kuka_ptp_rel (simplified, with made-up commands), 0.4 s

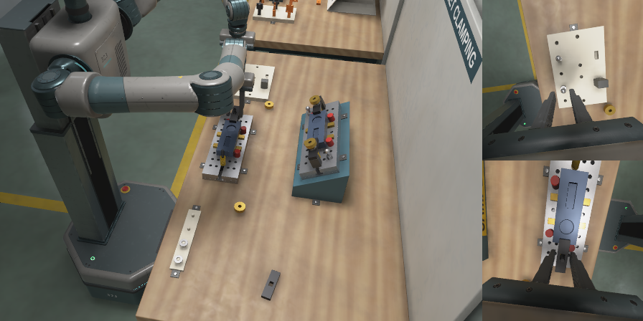R joints 98 2 -103 100 -85 77 7, 496 108 929, 0 0 -100, -100 1 0, 36. L joints 107 67 -113 128 -90 80 -31, 460 357 940, -1 0 -100, 100 0 -1, 34. Torso joints 699. Base. Camera 720 -1077 1936, -11 68 -72, 98 17 1

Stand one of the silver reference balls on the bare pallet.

R: PTP_REL {A1 1.38, A2 0.26, A3 1.23, A4 0.09, A5 1.58, A6 1.07, A7 -0.34}
L: PTP_REL {A1 -0.22, A2 -0.05, A3 0.05, A4 -0.05, A5 -0.15, A6 -0.07, A7 0.04}
